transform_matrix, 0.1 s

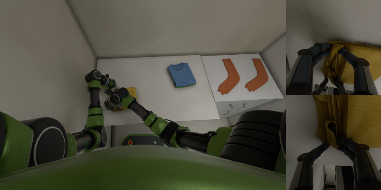R 358 199 814, 4 3 -100, 21 -98 -2, 20, tips 0 -20 146, 12 18 147, -12 17 147. L 493 232 813, -1 5 -100, 21 -98 -5, 20, tips 0 20 146, 12 -18 147, -12 -18 147. Base. Camera 92 1 1657, 40 0 -91, 0 -100 0
right matrix: 0.977 0.210 0.036 0.358 0.209 -0.977 0.026 0.199 0.041 -0.018 -0.999 0.814; gripper: 0.020; thumb: 0.000 -0.020 0.146; index: 0.012 0.018 0.147; middle: -0.012 0.017 0.147
left matrix: 0.978 0.209 -0.005 0.493 0.209 -0.976 0.051 0.232 0.006 -0.051 -0.999 0.813; gripper: 0.020; thumb: 0.000 0.020 0.146; index: 0.012 -0.018 0.147; middle: -0.012 -0.018 0.147
base: 0.000 0.000 0.000

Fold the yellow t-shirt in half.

right matrix: 0.978 0.209 0.027 0.357 0.208 -0.977 0.042 0.205 0.035 -0.035 -0.999 0.814; gripper: 0.021; index: 0.012 0.019 0.147; middle: -0.012 0.019 0.147
left matrix: 0.978 0.209 -0.007 0.492 0.209 -0.976 0.066 0.237 0.007 -0.066 -0.998 0.813; gripper: 0.022; thumb: 0.000 0.022 0.146; index: 0.012 -0.018 0.146; middle: -0.012 -0.019 0.147
